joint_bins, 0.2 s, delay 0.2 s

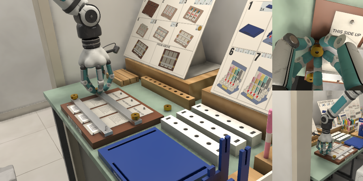R joints 0 19 119 0 41 134, 512 4 48, 1 0 -100, -69 -72 -1, 26, tips 0 -23 147, 20 -8 147, 9 17 145, -11 16 146, -21 0 146. Torso joints 571. Base. Camera 205 -822 392, 45 81 -39, 85 -52 -9

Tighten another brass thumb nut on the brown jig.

128 124 127 128 133 123 46 128 128 128 128 128 128 128 127 128 128 128 128 128 129 128 128 128 128 128
